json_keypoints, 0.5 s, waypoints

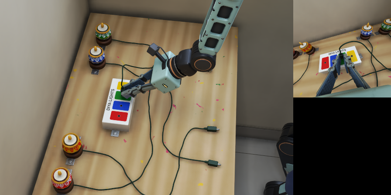R 635 144 73, 71 18 -68, 25 -97 0, 13. Base. Camera 284 851 1106, 23 -55 -81, -92 -38 0
{"arm": {"points": [549.3, 122.5, 154.6, 630.6, 159.8, 73.0, 638.8, 128.0, 73.1]}, "base": [0.0, 0.0, 0.000]}

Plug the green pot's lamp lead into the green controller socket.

{"arm": {"points": [547.2, 120.7, 136.1, 628.5, 152.2, 53.1, 633.5, 132.5, 53.0]}, "base": [-0.3, 0.2, 0.000]}
